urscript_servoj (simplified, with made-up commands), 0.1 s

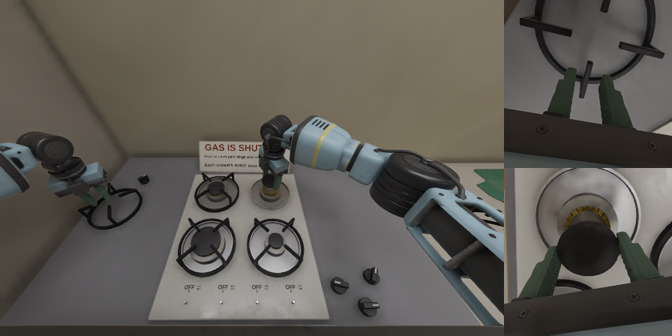R joints 100 11 -85 62 -100 88 -67, 593 -69 89, 0 0 -100, -89 -47 0, 64. L joints 106 68 -95 85 89 -80 49, 499 490 99, 1 0 -100, 52 -85 0, 27. Torso joints 454. Base. Head 0 44. Camera 168 0 554, 72 0 -69, 0 -100 0
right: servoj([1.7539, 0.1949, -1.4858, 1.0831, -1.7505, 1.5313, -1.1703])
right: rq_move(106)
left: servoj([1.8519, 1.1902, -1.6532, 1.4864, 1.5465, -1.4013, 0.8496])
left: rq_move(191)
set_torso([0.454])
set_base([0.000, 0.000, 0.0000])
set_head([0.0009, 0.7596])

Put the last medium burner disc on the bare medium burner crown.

right: servoj([1.7497, 0.1906, -1.4922, 1.0754, -1.7561, 1.5293, -1.1723])
right: rq_move(140)
set_base([0.000, 0.000, 0.0001])
